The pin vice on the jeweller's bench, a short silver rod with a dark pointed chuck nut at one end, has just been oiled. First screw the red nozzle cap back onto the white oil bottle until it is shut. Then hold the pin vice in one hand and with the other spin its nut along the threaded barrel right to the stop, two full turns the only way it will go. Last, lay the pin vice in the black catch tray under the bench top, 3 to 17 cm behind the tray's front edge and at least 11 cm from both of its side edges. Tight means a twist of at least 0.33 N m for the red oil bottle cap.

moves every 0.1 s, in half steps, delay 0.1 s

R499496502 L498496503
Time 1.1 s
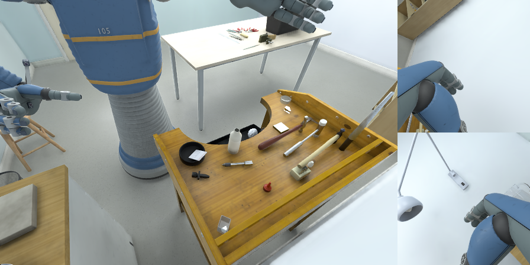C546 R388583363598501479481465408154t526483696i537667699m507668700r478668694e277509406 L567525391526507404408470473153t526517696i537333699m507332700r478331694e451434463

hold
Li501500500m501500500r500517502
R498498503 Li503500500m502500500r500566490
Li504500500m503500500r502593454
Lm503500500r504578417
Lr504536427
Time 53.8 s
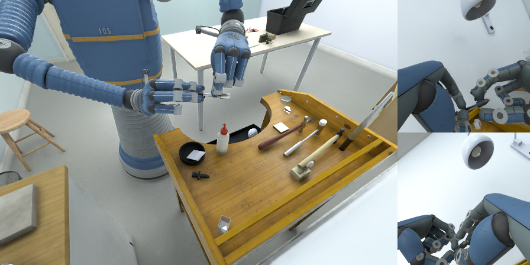C546 R501581370599500487489450414025t527550698i542601700m511600700r482565607e338564405 L516582368482581444497557582000t530442676i533411679m511428601r481431590e505448457

R496494505609498485500e474518501
R496494505604498485500
R498494506600498487500e486490495
R499494504597498488500
R498494503596498489500
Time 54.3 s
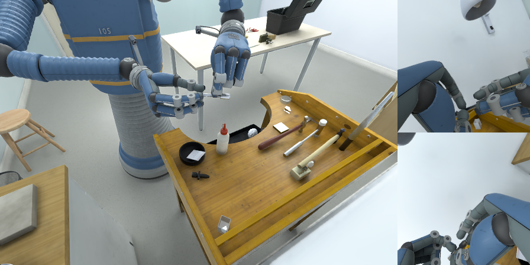C546 R500581371599499487488523403025t527549698i542601700m511600700r482565607e333565404 L516582368482581444497557582000t530442676i533411679m511428601r481431590e505449457

R498496503594498488500
R498494503591498489500e492458487
R498494503588498489500 Lt501491497
R496494502586498489500
R497494500584498491500e499468492
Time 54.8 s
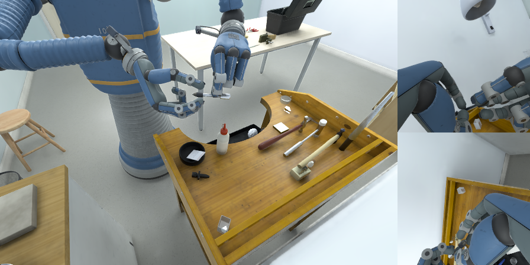C546 R501581371599499487493582443025t527549698i542601700m511600700r482565607e330557402 L516582368482581444497557582000t530442676i533411679m511428601r481431590e505449457

R496494499583498490500
R497494500583498490500
R496496499583500490500e514516505
R497494500588498489500
R497496500595498487500
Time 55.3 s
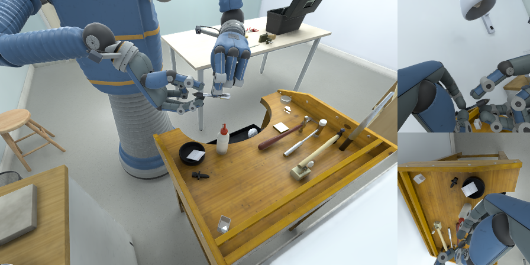C546 R501581371599500487501599510025t527549698i542601700m511600700r482565607e330556401 L516582368482581444497557582000t530442676i533411679m511428601r481431590e505448457

R497498500605498484500
R498500499613500483500e565580537
R499500502610500483500
R499502502599500485500t500501500i500499500m500499500
R499502502572502487500t500505500i500495500m500495500
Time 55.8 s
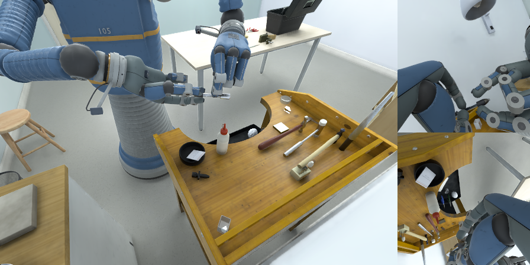C546 R500580370599501489508561579025t527549698i542601700m511600700r482565607e340569407 L516582368482581444497556582000t530442676i533411679m511428601r481431590e505448457

R497502500539502492500
R497500500t500505500i500495500m500495500
Rt500505500i500495500m500495500
Ri500495500m500495500
Rt500505500i500495500m500495500
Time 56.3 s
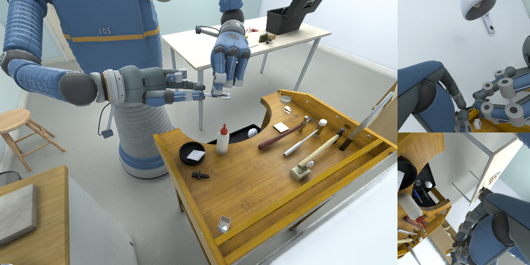C546 R501580370599500488511539592011t527556698i542593700m511593700r482565607e343573409 L516582368482581444497557582000t530442676i533411679m511428601r481431590e505448457

Rt499500500i500494500m500495500
Ri500499500m500495500
Rt500502499i499498499m500499499
Rt501507498i499498499m500500499r500500498
R498496503494500501500t501510498i499496499m500499499r500500495
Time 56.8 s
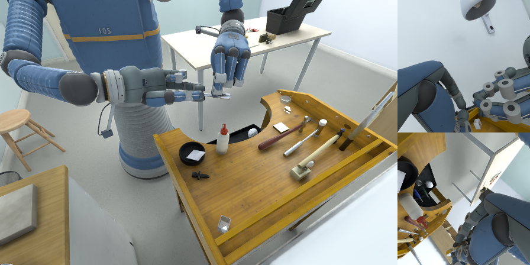C546 R501581370599500488511539591005t526557698i542590700m511587699r482565607e343573409 L516582368482581444497557582000t530442676i533411679m511428601r481431590e505448457

R498496503469500504500t501510498i499495499m500498499
R496494505441500508500i499495498r500500495
R496492505408500513500t502508498i499493498m500497499r500500495
R495492506389500514500
R495492506385500516500r500501496
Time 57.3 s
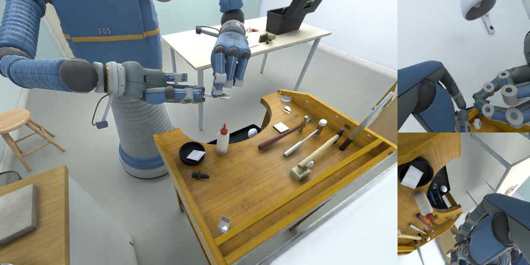C546 R501581370599500487509571570001t526561698i542590700m511585698r482565599e335566405 L516582368482581444497557582000t530442676i533411679m511428601r481431590e505448457

R495494506391500515500m500499500r500501496e470426473
R496494505401500515500e483432480
R496494505411498515500r500501496e495432484
R496494505418498513500
R496494505420500513500r500502497
